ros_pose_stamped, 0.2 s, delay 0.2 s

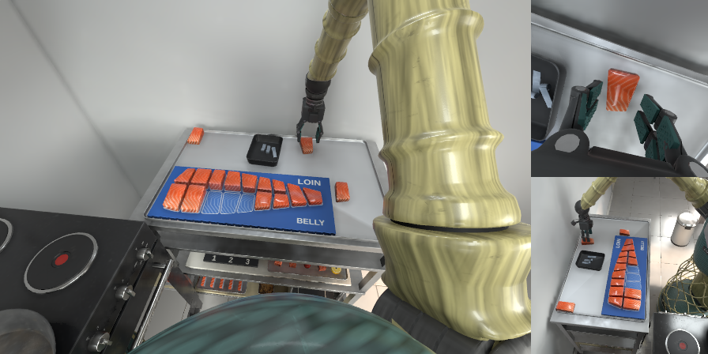R 756 -492 69, 0 0 -100, -47 -88 0, 64. Base. Head -23 46. Camera 124 -33 617, 64 -27 -72, -39 -92 0
pose: {position: {x: 0.7561, y: -0.4923, z: 0.0686}, orientation: {x: 0.971, y: -0.240, z: 0.001, w: 0.000}}
gripper: {position: 0.0645}
base: {forward: 0.0000, left: 0.0000, turn_left: 0.000}
head: {pan: -0.398, tilt: 0.806}

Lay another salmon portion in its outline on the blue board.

pose: {position: {x: 0.7558, y: -0.4903, z: 0.0558}, orientation: {x: 0.971, y: -0.239, z: 0.002, w: 0.002}}
base: {forward: 0.0001, left: 0.0000, turn_left: 0.000}
head: {pan: -0.400, tilt: 0.806}
